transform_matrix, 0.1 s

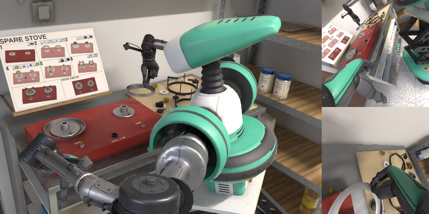R 515 -466 123, -6 27 -96, 22 -94 -28, 0, tips 15 41 123, 23 52 125, 6 52 125, -10 42 56, -22 41 51. L 357 304 117, 1 0 -100, -22 98 0, 90, tips 15 6 125, 21 -99 126, 4 -99 125, -12 -100 122, -28 -99 104. Base. Camera -122 857 729, 34 -83 -44, -91 -41 5
right matrix: 0.973 0.221 -0.061 0.515 0.229 -0.936 0.269 -0.466 0.002 -0.276 -0.961 0.123; gripper: 0.000; thumb: 0.015 0.041 0.123; index: 0.023 0.052 0.125; middle: 0.006 0.052 0.125; ring: -0.010 0.042 0.056; little: -0.022 0.041 0.051
left matrix: -0.976 -0.218 0.011 0.357 -0.218 0.976 -0.002 0.304 -0.010 -0.004 -1.000 0.117; gripper: 0.090; thumb: 0.015 0.006 0.125; index: 0.021 -0.099 0.126; middle: 0.004 -0.099 0.125; ring: -0.012 -0.100 0.122; little: -0.028 -0.099 0.104
base: 0.000 0.000 0.000

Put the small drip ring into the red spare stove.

right matrix: 0.947 0.310 -0.087 0.520 0.322 -0.910 0.262 -0.414 0.002 -0.276 -0.961 0.135; thumb: 0.016 0.054 0.118; index: 0.022 0.047 0.123; middle: 0.005 0.045 0.121
left matrix: -0.976 -0.218 0.011 0.357 -0.218 0.976 -0.002 0.304 -0.011 -0.005 -1.000 0.117; index: 0.021 -0.100 0.126; little: -0.028 -0.100 0.105
